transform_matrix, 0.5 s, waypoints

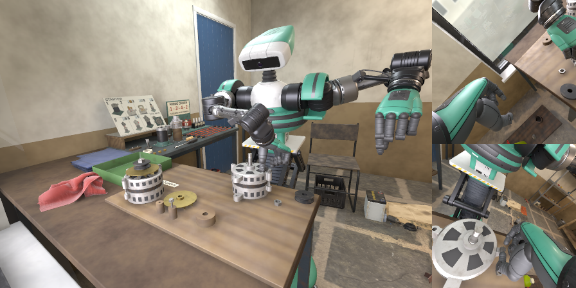R 408 139 108, -7 -7 -100, -96 29 4, 8, tips 17 30 107, 18 63 108, 7 43 74, -10 40 66, -21 39 59. L 400 416 221, 0 1 -100, -98 21 0, 19, tips 15 -23 124, 15 -71 125, 6 -44 74, -10 -40 66, -21 -39 60. Base. Camera 1018 361 371, -79 -56 -25, -57 82 -5
right matrix: -0.287 -0.956 -0.066 0.408 -0.954 0.292 -0.073 0.139 0.089 0.042 -0.995 0.108; gripper: 0.008; thumb: 0.017 0.030 0.107; index: 0.018 0.063 0.108; middle: 0.007 0.043 0.074; ring: -0.010 0.040 0.066; little: -0.021 0.039 0.059
left matrix: -0.206 -0.979 0.000 0.400 -0.978 0.206 0.008 0.416 -0.008 0.001 -1.000 0.221; gripper: 0.019; thumb: 0.015 -0.023 0.124; index: 0.015 -0.071 0.125; middle: 0.006 -0.044 0.074; ring: -0.010 -0.040 0.066; little: -0.021 -0.039 0.060
base: 0.000 0.000 0.000

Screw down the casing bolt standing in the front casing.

right matrix: -0.289 -0.957 0.006 0.409 -0.957 0.289 -0.013 0.140 0.010 -0.009 -1.000 0.103; gripper: 0.000; thumb: 0.017 0.036 0.106; index: 0.018 0.057 0.107; little: -0.021 0.039 0.060
left matrix: -0.206 -0.979 0.001 0.399 -0.979 0.206 0.007 0.416 -0.007 0.001 -1.000 0.221; ring: -0.010 -0.040 0.065
